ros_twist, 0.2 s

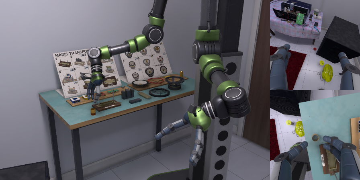R 524 -152 94, 22 4 -97, 26 -96 2, 40, tips 0 -28 144, 12 29 146, -12 29 146. L 347 559 191, 74 27 -61, 41 -90 10, 126, tips 0 75 145, 12 -74 147, -12 -74 147. Base. Camera 657 1242 659, -24 -91 -35, -97 26 -1

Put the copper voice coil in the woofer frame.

right_twist: {linear: {x: 0.015, y: 0.005, z: -0.117}, angular: {x: -0.11, y: 0.56, z: 0.10}}
right_gripper: {position: 0.037}
right_thumb: {thumb_x: 0.000, thumb_y: -0.008, thumb_z: 0.004}
right_index: {index_x: 0.000, index_y: 0.000, index_z: 0.000}
right_middle: {middle_x: 0.000, middle_y: 0.000, middle_z: 0.000}
left_twist: {linear: {x: 0.000, y: 0.000, z: 0.000}, angular: {x: 0.00, y: 0.00, z: 0.00}}
left_gripper: {position: 0.126}
left_thumb: {thumb_x: 0.000, thumb_y: 0.000, thumb_z: 0.000}
left_index: {index_x: 0.000, index_y: 0.000, index_z: 0.000}
left_middle: {middle_x: 0.000, middle_y: 0.000, middle_z: 0.000}
cmd_vel: {linear: {x: 0.000, y: 0.000}, angular: {z: 0.00}}
